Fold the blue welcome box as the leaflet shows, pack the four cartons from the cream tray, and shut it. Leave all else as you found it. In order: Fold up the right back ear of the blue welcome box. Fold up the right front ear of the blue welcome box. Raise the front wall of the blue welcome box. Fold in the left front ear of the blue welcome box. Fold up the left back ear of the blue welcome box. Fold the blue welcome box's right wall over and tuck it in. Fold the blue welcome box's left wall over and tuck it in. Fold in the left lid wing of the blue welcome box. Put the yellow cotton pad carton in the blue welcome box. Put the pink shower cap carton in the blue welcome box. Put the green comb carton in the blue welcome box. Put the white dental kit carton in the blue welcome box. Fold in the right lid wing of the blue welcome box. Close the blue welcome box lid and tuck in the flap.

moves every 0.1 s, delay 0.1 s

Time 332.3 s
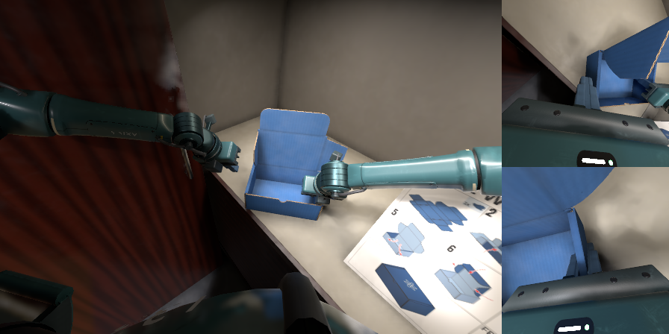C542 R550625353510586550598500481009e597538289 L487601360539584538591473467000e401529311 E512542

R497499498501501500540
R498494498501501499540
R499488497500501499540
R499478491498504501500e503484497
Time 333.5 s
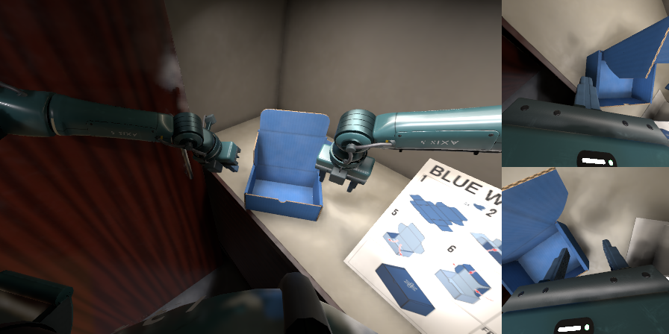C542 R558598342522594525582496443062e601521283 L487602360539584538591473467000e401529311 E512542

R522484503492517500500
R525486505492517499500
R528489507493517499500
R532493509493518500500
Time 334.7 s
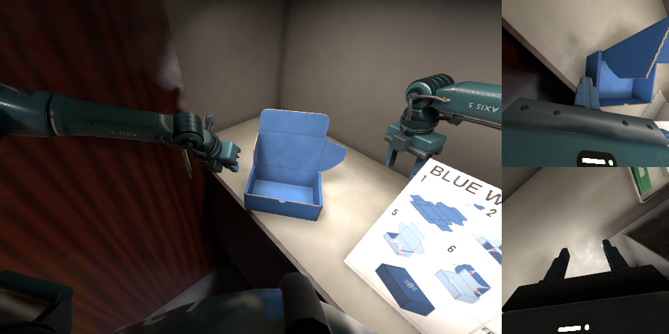C542 R607596346517598490521486403062e609527278 L487602360539584538591473467000e401529311 E512542

R540501467504518500500
R540500465504517499500
R539499464503515499500
R540497464502514497500
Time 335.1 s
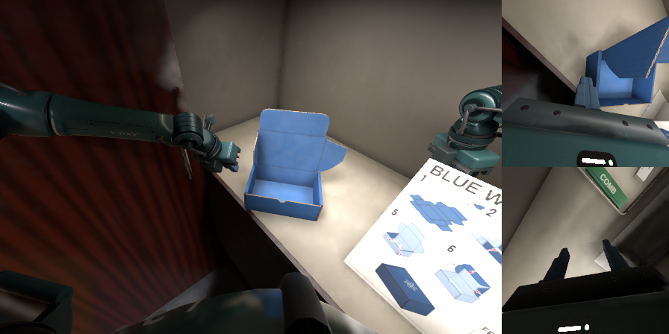C542 R622596333515598492499492400062e619527266 L487602360539584538591473467000e401529311 E512542

R541497464502514496500
R542497465501512494500
R542497467500510493500
R539496471500508493500
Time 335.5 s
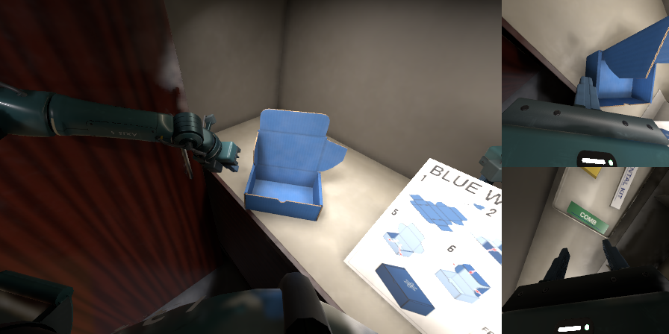C542 R641594317522597491478496402062e628528247 L487602360539584538591473467000e401529311 E512542

R532497476499507494500e505499481
R519498486499504496500
R507499496
hold
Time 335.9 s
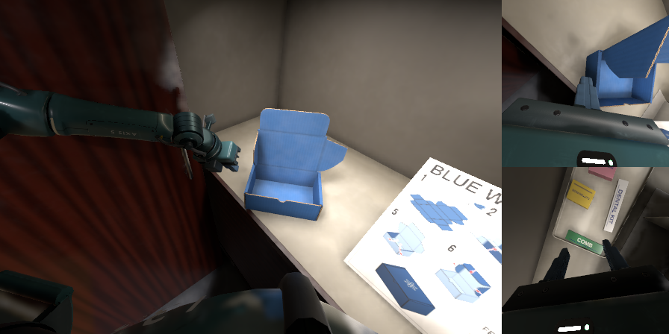C542 R650593310527596489472497404062e630528242 L487601360539584538591473467000e401529311 E512542

hold
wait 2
R499499500
R499498499
hold
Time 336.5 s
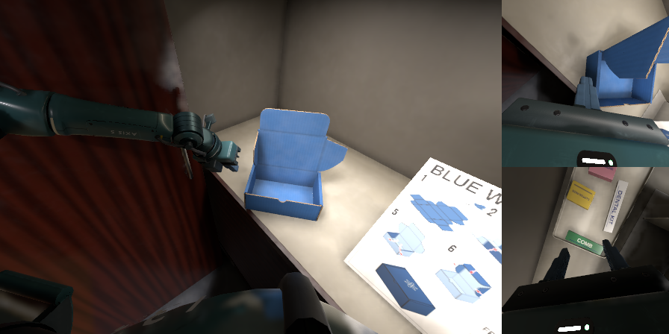C542 R650593310527596489472496404062e630528242 L487601360539584538591473467000e401529311 E512542

hold
hold
R500499500 L500498500
R500494500e500494500 L500494500e500494500
R500490500e500490500 L500490500e500490500
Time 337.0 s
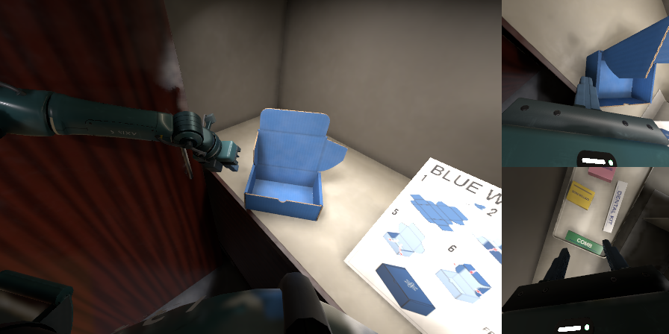C542 R650592310527596489472496404062e630527241 L487601360539584538591473467000e401529311 E512542

R500491500e500490500 L500491500e500490500
hold
hold
hold
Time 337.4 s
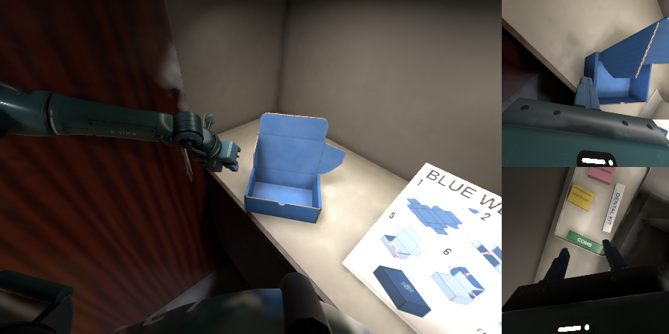C542 R650593310527596489472496404062e630528242 L487601360539584538591473467000e401529311 E512542

hold
R508505497500493501500
R516510494499485503500
R520513491498482504500
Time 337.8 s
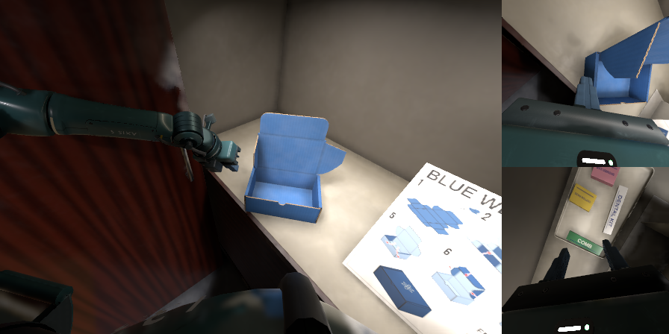C542 R654595308526596490482495402062e630529240 L487601360539584538591473467000e401529311 E512542

R520512491499482504500
R520512491499482504500
R520512491499482504500
R519512492499482504500
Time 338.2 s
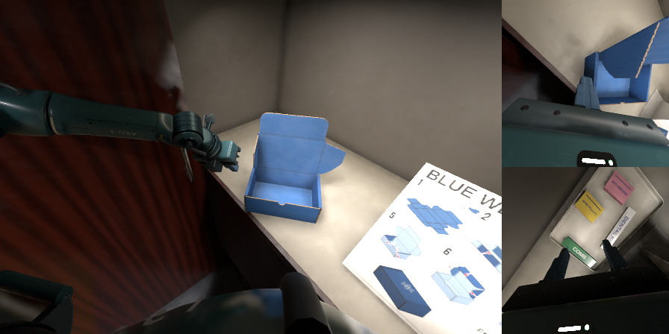C542 R662600305522597495509492401062e631532236 L487601360539584538591473467000e401529311 E512542

R519512491498481504500
R519512491498481504500
R519512492499482504500
R520513491499482504500
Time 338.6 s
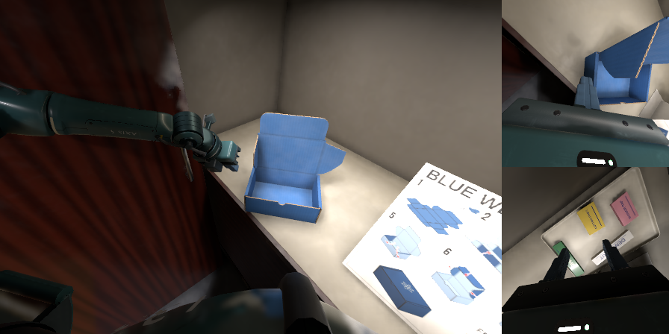C542 R670605301517599497536491407062e632534235 L487601360539584538591473467000e401529311 E512542

R520514491499483504500
R520519491499486503500
R519523492499490502500
R512516495
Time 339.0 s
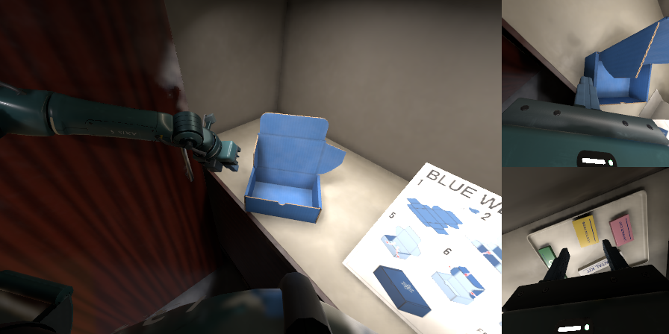C542 R678613297512599498555492417062e631537238 L487601360539584538591473467000e401529311 E512542

R504505498500498500500
hold
hold
R500513500
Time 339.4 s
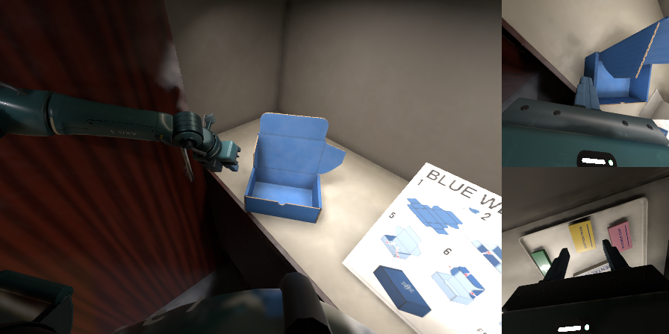C542 R679614296512599498556492418062e631538238 L487601360539584538591473467000e401529311 E512542

R499526500500499500500
R499529500
R499523500500499499500
R500519500
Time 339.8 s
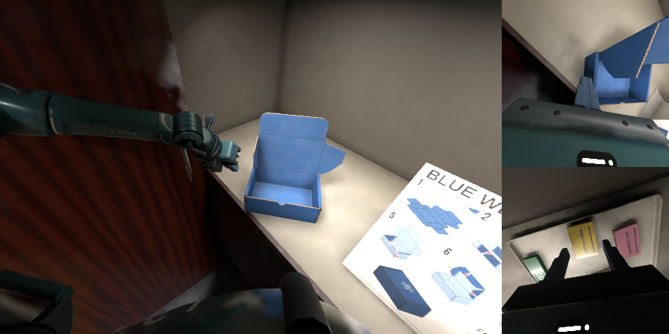C542 R679625296512599498557491418062e631542241 L487601360539584538591473467000e401529311 E512542

R500517500
R500511501
hold
R500500500
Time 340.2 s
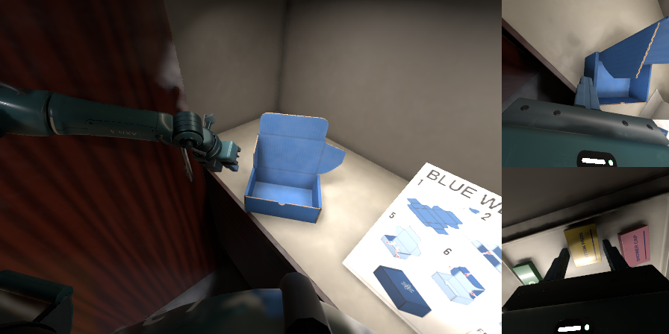C542 R679630296512599498557491418062e630544243 L487601360539584538591473467000e401529311 E512542

hold
R500500500500500500496
hold
R500500500500500500496
hold
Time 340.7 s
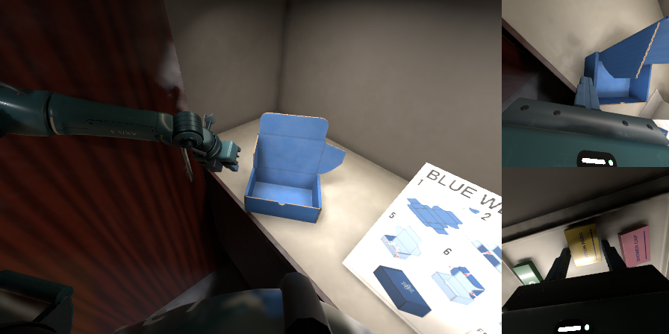C542 R679630296512599498557491418055e630544243 L487601360539584538591473467000e401529311 E512542

R500500500500500500496
hold
R500500500500500500496
hold
R500500500500500500496
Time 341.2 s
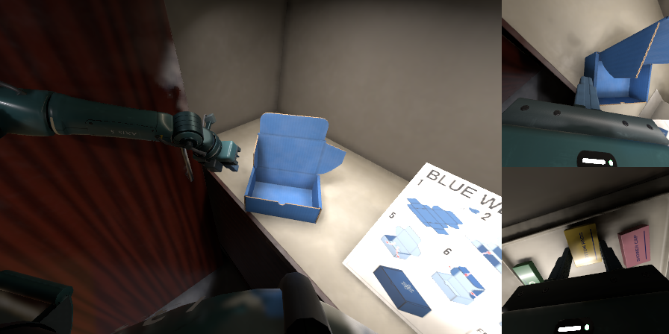C542 R679630296512599498557491418049e630544243 L487601360539584538591473467000e401529311 E512542

R500500500500500500505
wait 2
R496488502500499499500
R490476506500498498500
R480470513500498495500
R470473519500497492500
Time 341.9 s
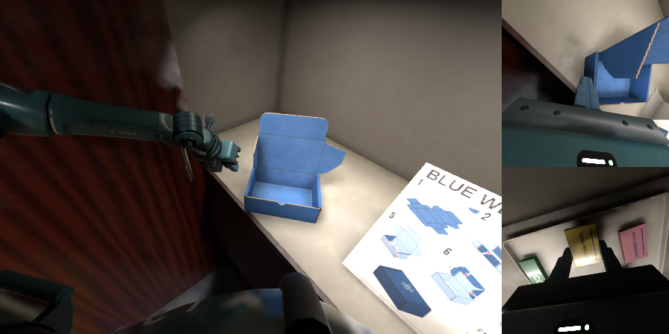C542 R677625298514599499558491419049e631541240 L487601360539584538591473467000e401529311 E512542

R462477525500496490500
R460482527499495490500
R459486529499496490500
R459488531499497491500e494490523
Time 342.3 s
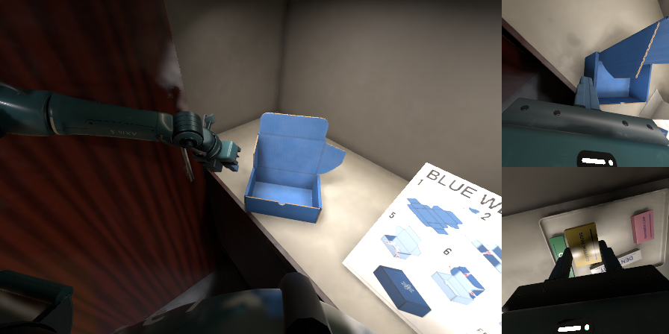C542 R660614309529596500561481423049e631536240 L487601360539584538591473467000e401529311 E512542

R459489533499498492500e490488533
R459491534499498493500
R461492535498499495500
R462493538498499496500
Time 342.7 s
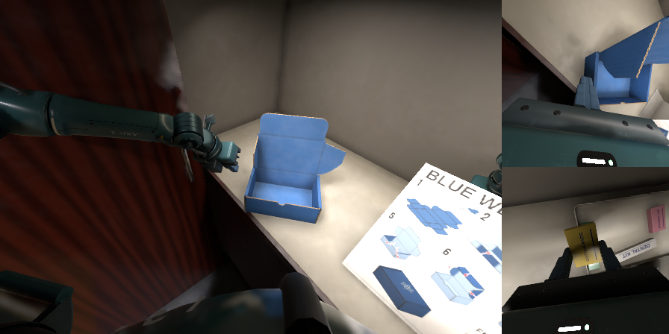C542 R643610323540592500561474425049e626532255 L487601360539584538591473467000e401529311 E512542

R462494540499500497500
R462495540499500498500
R460495537499500499500
R457494533499499499500
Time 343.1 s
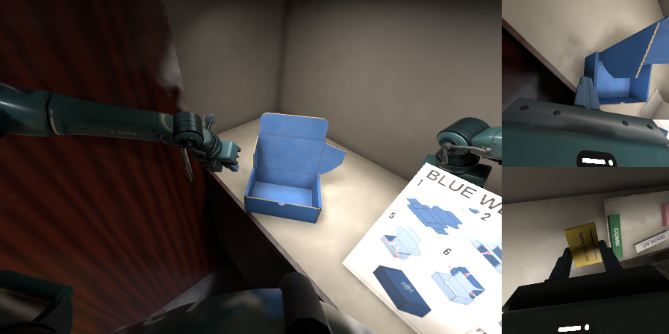C542 R627607340544590498560469426049e615532273 L487601360539584538591473467000e401529311 E512542

R453493527499497500500
R449492519500495500500
R448491508500494501500
R447490499500493501500
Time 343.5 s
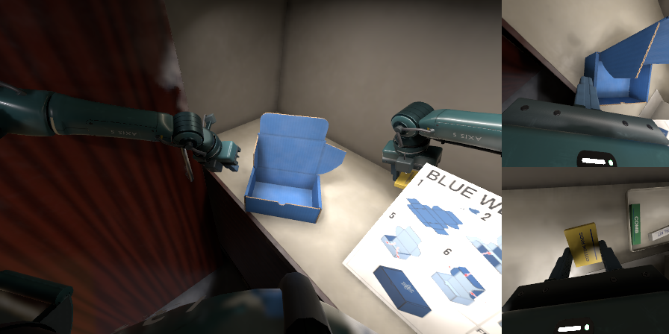C542 R606604350544590500563469429049e605530282 L487601360539584538591473467000e401529311 E512542

R448490491500492502500
R447490485500490502500e494485502
R449492483499490503500
R449494484499490503500
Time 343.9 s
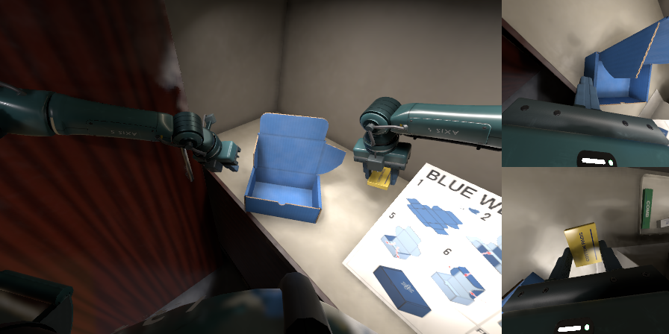C542 R584600345541591505573470438049e602526284 L487601360539584538591473467000e401529311 E512542

R447498487499490504500
R445501491499489505500
R444505496498489505500
R445509502498489506500
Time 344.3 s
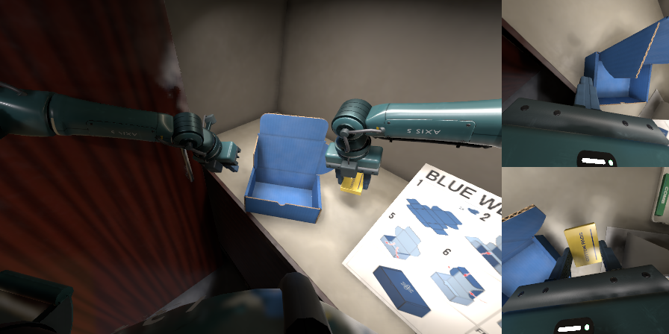C542 R561600340535593510583474451049e595525289 L487602360539584538591473467000e401529311 E512542

R446514509498490507500
R447518513498490508500
R449520514498490509500
R451523514498490509500
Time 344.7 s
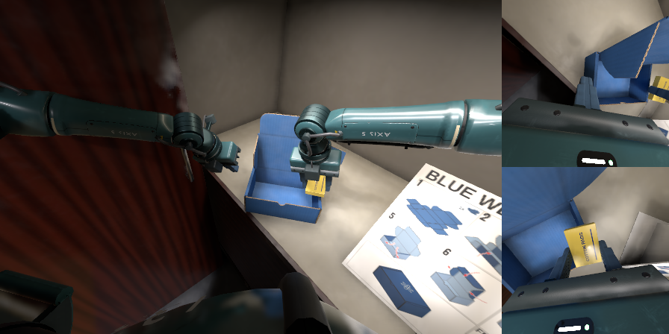C542 R538606344523597511592482465049e582532296 L487602360539584538591473467000e401529311 E512542

R454528513497491509500
R460533510497492509500
R473536506498494508500
R486535503
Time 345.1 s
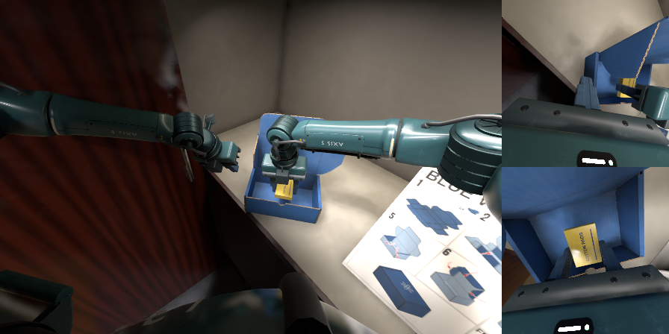C542 R520618349510599508597492477049e571543300 L487602360539584538591473467000e401529311 E512542

R496529501500499502500
R500519500
R501510500
hold
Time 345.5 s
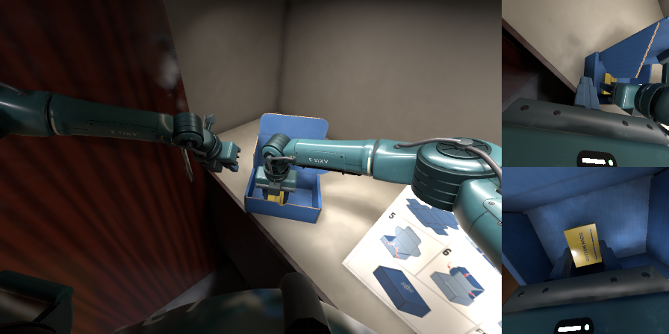C542 R517629349507599508598495479049e569549299 L487602360539584538591473467000e401529311 E512542

R500501500
hold
hold
R500502500
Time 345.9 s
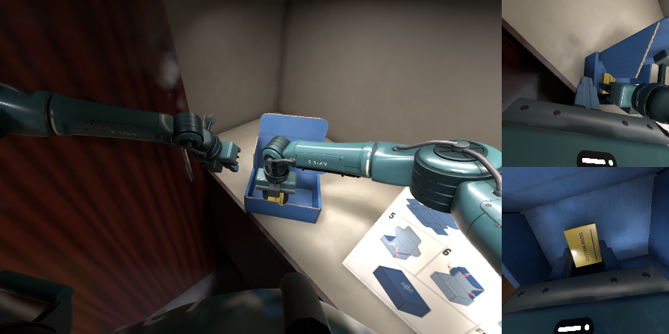C542 R517629349507599508598495479049e569549299 L487602360539584538591473467000e401529311 E512542

R500504500
hold
R500501500
hold
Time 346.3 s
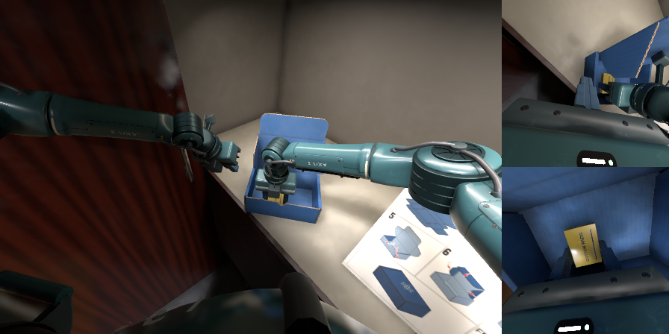C542 R517630349507599508598495479049e569549300 L487602360539584538591473467000e401529311 E512542

hold
R500500500500500500533
R500498500
R501486500
R504473499501502500500
R511463495502505498500
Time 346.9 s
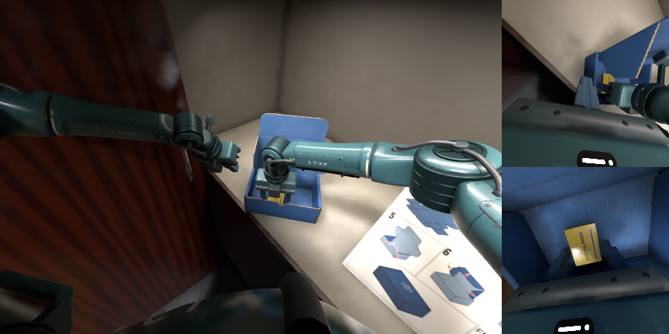C542 R518626349507599508598495479071e570546299 L487602360539584538591473467000e401529311 E512542

R520459491502508496500e520468496 Le500500500
R532462488502511494500
R542470486501515494500
R548476485500517494500
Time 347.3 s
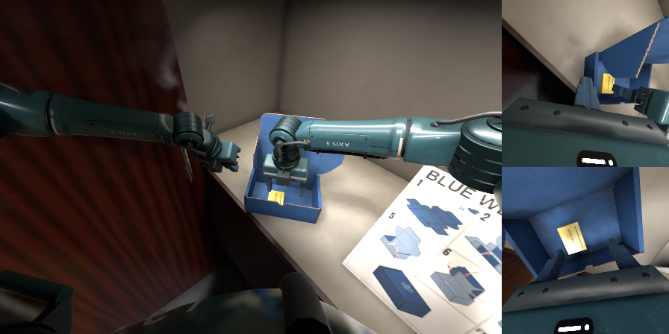C542 R528611345514598510593490466082e581534296 L487601360539584538591473467000e401529311 E512542

R550480485499517493500
R552483486499518493500
R552486488499518494500
R553489493499518495500
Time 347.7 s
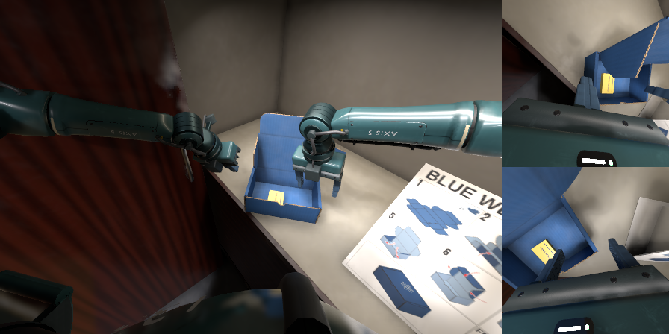C542 R549602339525597505580482443082e594528290 L487601360539584538591473467000e401529311 E512542

R553491499498518496500
R553495506498518497500
R551498512498517498500
R550501516497516499500e505502496
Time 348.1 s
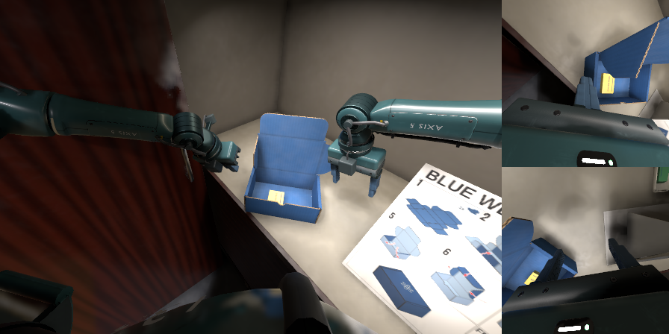C542 R572599340530595496562477425082e601528285 L487601360539584538591473467000e401529311 E512542

R550502517497516500500
R549502510499516499500
R551503500500517498500
R551502490502518497500
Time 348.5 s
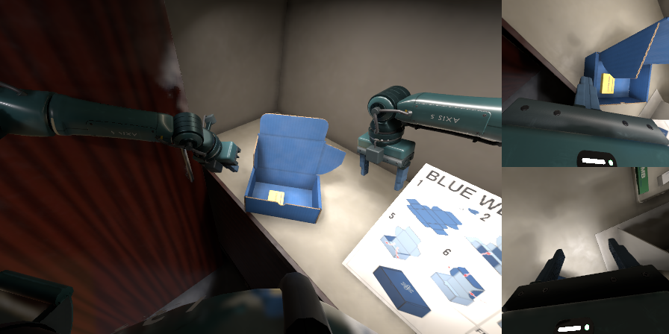C542 R593600345529595485541474413082e604530283 L487602360539584538591473467000e401529311 E512542

R548500482504518497500
R546499474505517496500
R544499469505517496500
R541499466505516496500
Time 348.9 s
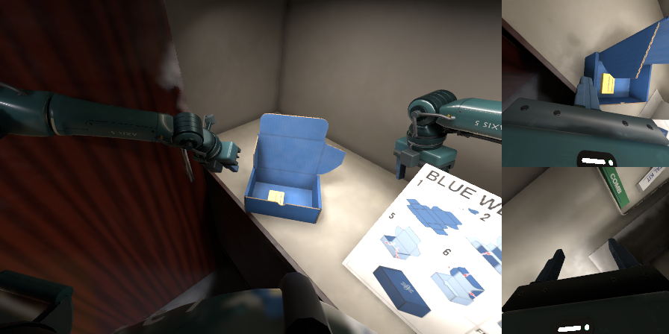C542 R614600336529594483517478404082e615530272 L487602360539584538591473467000e401529311 E512542

R540499465505516496500
R540499464506516497500
R540500464506516497500
R539501464506515498500e518502460
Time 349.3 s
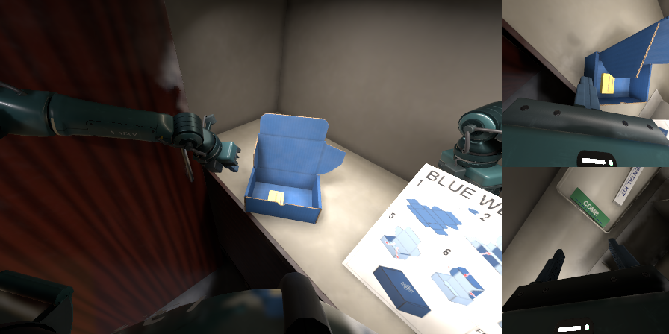C542 R631600321529594485492486401082e626530255 L487602360539584538591473467000e401529311 E512542

R539502464505515498500e515503459
R538501464505515498500e512504461
R539502463506514499500
R538503463506514500500
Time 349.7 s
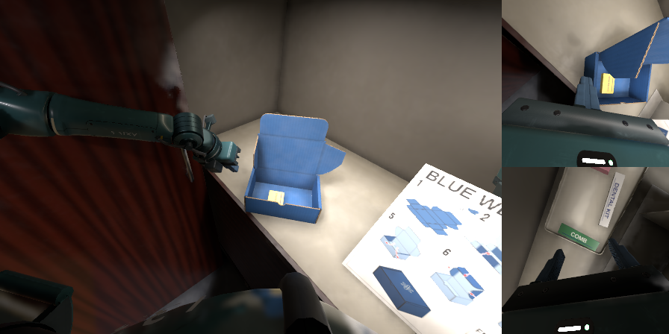C542 R647600306529595486470495405082e631532237 L487601360539584538591473467000e401529311 E512542

R539503463506514500500
R539504465505514500500
R539506466505514501500
R540510467505515502500
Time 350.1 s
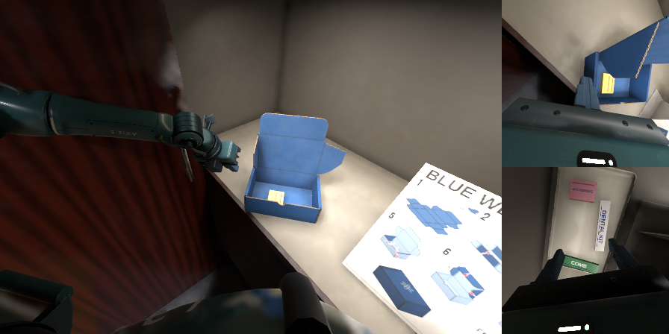C542 R664601290526596489452503413082e633537223 L487601360539584538591473467000e401529311 E512542

R540513469505515503500
R539518474505515505500
R536522480504514507500
R531523488502511507500
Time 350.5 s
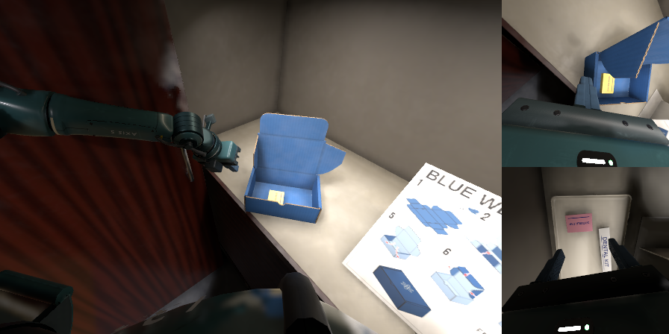C542 R681608278517598491433505426082e633539221 L487601360539584538591473467000e401529311 E512542

R524521495501508506500
R513514499501505504500
R505505500
hold
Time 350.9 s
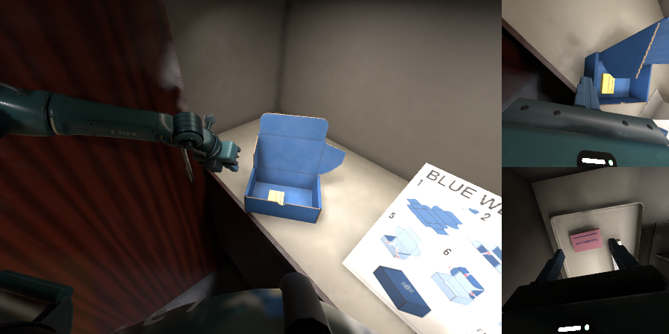C542 R689615275508599491425500433082e632540230 L487601360539584538591473467000e401529311 E512542

hold
R500513499
R500526499
R500528499
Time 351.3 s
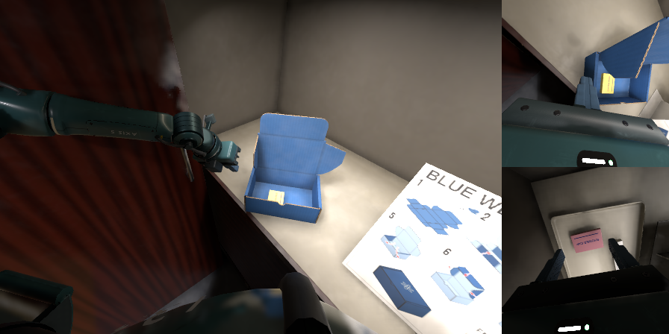C542 R689619275508599491426500433082e633541231 L487601360539584538591473467000e401529311 E512542

R501523499500500499500
R501519500
R500517500
R500511501
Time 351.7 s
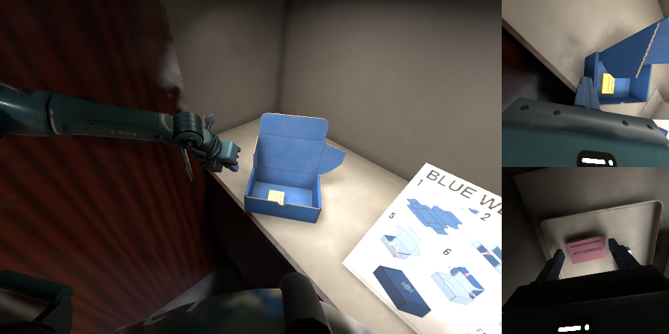C542 R689629275509599491426500433082e632545235 L487601360539584538591473467000e401529311 E512542

hold
hold
R500500500500500500496
hold
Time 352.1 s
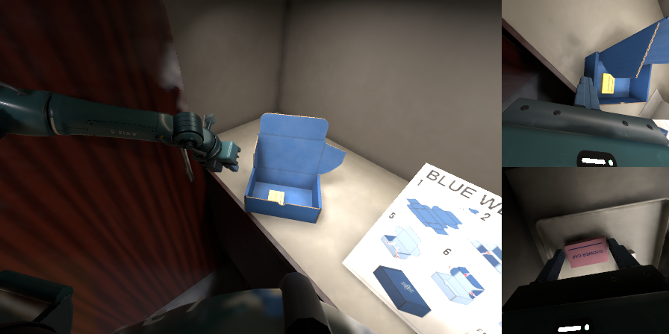C542 R689630275509599491426500433082e632545235 L487601360539584538591473467000e401529311 E512542

R500500500500500500496
R500500500500500500496
hold
R500500500500500500496
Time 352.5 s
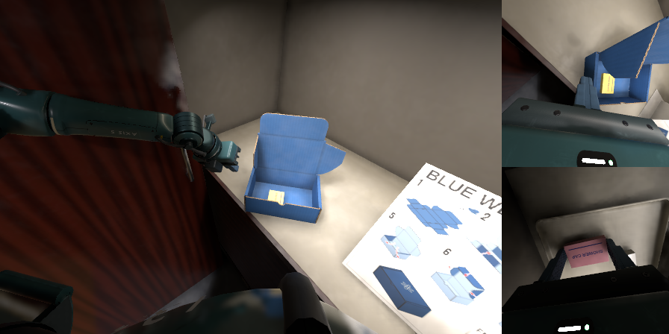C542 R689630275509599491426500433074e632545235 L487601360539584538591473467000e401529311 E512542

hold
R500500500500500500496
hold
R500500500500500500496
R500500500500500500505
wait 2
R495489504500499500500
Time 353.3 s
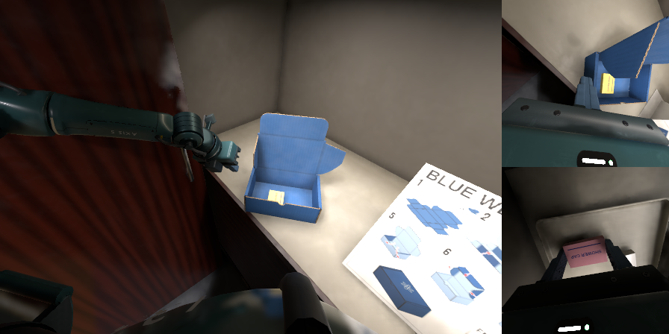C542 R689630275509599491426500433068e632545235 L487601360539584538591473467000e401529311 E512542

R488479508500498501500
R477475516500496502500
R467479523500494502500
R461484529500493502500
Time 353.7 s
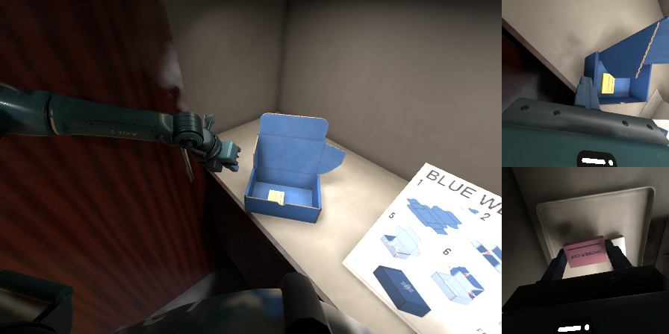C542 R680622282508599492430499429068e633541230 L487601360539584538591473467000e401529311 E512542

R458487532499493503500
R458489533499492502500
R459490534499491501500
R460491534499491501500e497493522
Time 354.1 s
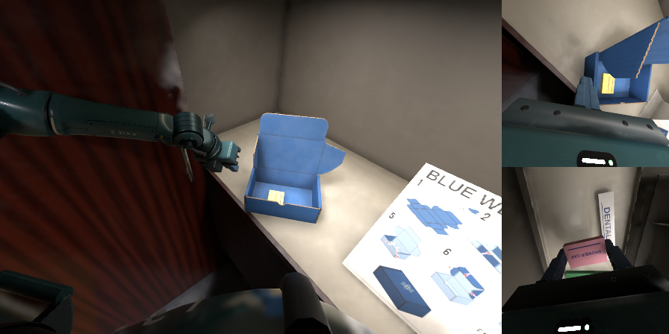C542 R663616295506599491438497421068e632539233 L487601360539584538591473467000e401529311 E512542

R460491535498490501500e495490527
R460490536498489500500e494493529
R462490535497490499500e492496531
R462490536497489499500e489493534
